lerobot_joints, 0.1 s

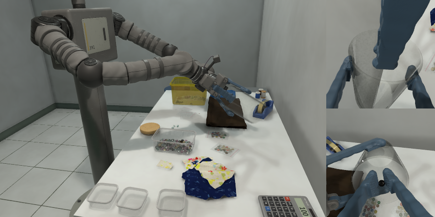R joints 67 24 -74 77 -145 49 14, 767 -24 208, 67 42 -62, 53 -85 0, 11. L joints 58 20 -72 65 -147 13 -38, 798 -3 183, 76 -57 -31, -51 -24 -82, 101. Camera 941 -994 558, -41 83 -37, 90 43 -5
{"right_j1.pos": 67.0, "right_j2.pos": 24.0, "right_j3.pos": -73.9, "right_j4.pos": 76.7, "right_j5.pos": -145.1, "right_j6.pos": 49.4, "right_j7.pos": 13.5, "right_grip.pos": 9, "left_j1.pos": 58.2, "left_j2.pos": 19.9, "left_j3.pos": -72.1, "left_j4.pos": 64.6, "left_j5.pos": -147.1, "left_j6.pos": 13.1, "left_j7.pos": -37.8, "left_grip.pos": 81}

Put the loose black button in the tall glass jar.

{"right_j1.pos": 66.2, "right_j2.pos": 18.8, "right_j3.pos": -73.7, "right_j4.pos": 67.5, "right_j5.pos": -142.9, "right_j6.pos": 44.9, "right_j7.pos": 10.8, "right_grip.pos": 7, "left_j1.pos": 58.2, "left_j2.pos": 19.9, "left_j3.pos": -72.0, "left_j4.pos": 64.8, "left_j5.pos": -147.4, "left_j6.pos": 13.3, "left_j7.pos": -37.9, "left_grip.pos": 74}
